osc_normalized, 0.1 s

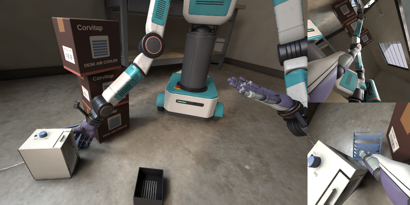R 567 -461 92, 83 -15 -54, -52 -54 -66, 23, tips 56 104 74, 27 140 93, -3 144 102, -17 142 92, -40 121 80. L 420 187 456, 4 -35 93, 33 89 32, 27, tips 56 -104 74, 27 -141 92, 5 -150 97, -17 -142 92, -40 -121 80. Camera 919 -44 575, -85 -19 -49, -24 97 5

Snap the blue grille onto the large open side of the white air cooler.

[0.014, 0.012, 0.010, -0.018, -0.055, 0.014, 0.48, 0.000, 0.000, 0.000, 0.000, 0.000, 0.000, 0.012, -0.006, 0.004, 0.000, 0.000, 0.000, 0.000, 0.000, 0.000, 0.000, 0.000, 0.000, 0.000, 0.000, 0.000, 0.43, 0.000, 0.000, 0.000, 0.000, 0.000, 0.000, 0.000, 0.000, 0.000, 0.000, 0.000, 0.000, 0.000, 0.000, 0.000]
